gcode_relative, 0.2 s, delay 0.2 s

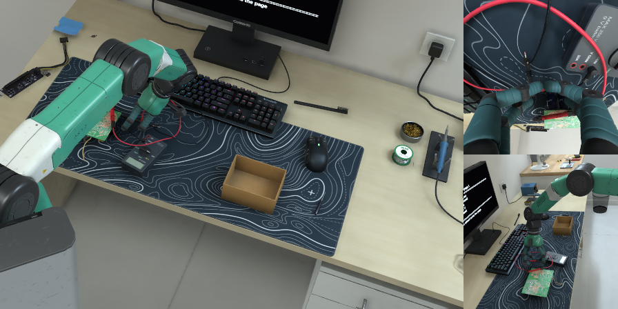R 475 -459 37, 29 30 -91, -70 72 1, 0, tips 19 -4 130, 18 12 132, -18 49 146, -18 -21 146. Camera -863 123 1581, 55 -37 -75, -45 -89 11

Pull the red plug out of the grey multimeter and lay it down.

G91 G1 X-0.1 Y0.2 Z-0.4
